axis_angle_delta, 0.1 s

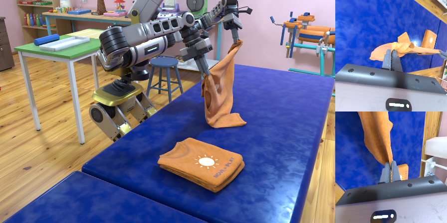R 455 -140 240, 44 3 -90, 89 6 44, 5. L 431 251 281, 39 -40 -83, -9 -91 40, 4. Base. Camera 924 -1173 615, -48 77 -43, 85 52 -1

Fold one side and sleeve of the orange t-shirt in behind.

right position: -1.6 -0.2 -0.9; rotation: 0.07 0.98 -0.20 2.5; gripper: 0.6
left position: -1.6 -0.1 0.2; rotation: -0.07 1.00 0.00 3.5; gripper: 0.5
base: 0.0 0.0 0.0
